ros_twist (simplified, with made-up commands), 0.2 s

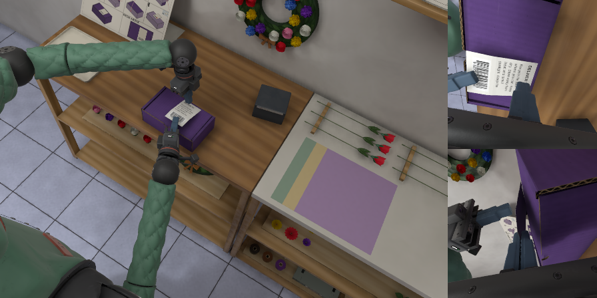R 724 49 895, 92 40 -5, -5 -2 -100, 0. L 812 50 919, -2 -13 -99, 99 -11 0, 0. Base. Camera 83 -366 1987, 49 17 -85, 47 -88 10

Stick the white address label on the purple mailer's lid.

right_twist: {linear: {x: -0.001, y: 0.004, z: -0.018}, angular: {x: 0.00, y: 0.00, z: 0.00}}
right_gripper: {position: 0.000}
left_twist: {linear: {x: -0.004, y: -0.015, z: -0.092}, angular: {x: 0.00, y: 0.00, z: 0.00}}
left_gripper: {position: 0.000}
cmd_vel: {linear: {x: 0.000, y: 0.000}, angular: {z: 0.00}}
